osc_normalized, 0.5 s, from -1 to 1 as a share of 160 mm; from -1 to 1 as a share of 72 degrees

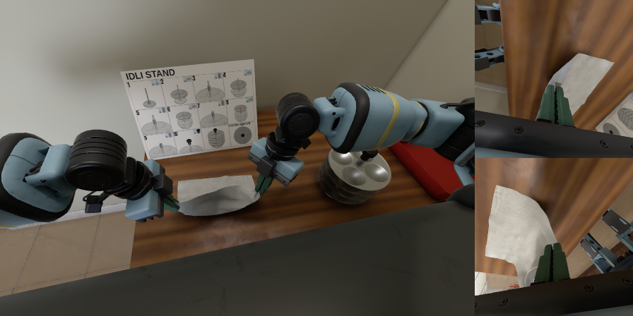R 359 -116 135, -20 29 -94, -81 -58 -1, 2. L 357 103 136, 1 -26 -97, 100 0 1, 2. Base. Camera 155 -14 563, 58 -12 -80, -20 -98 0

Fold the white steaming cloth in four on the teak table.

[-0.206, 0.000, -0.082, 0.000, 0.000, 0.000, 1.00, -0.202, 0.001, -0.087, 0.000, 0.000, 0.000, 0.92, 0.000, 0.000, 0.000]
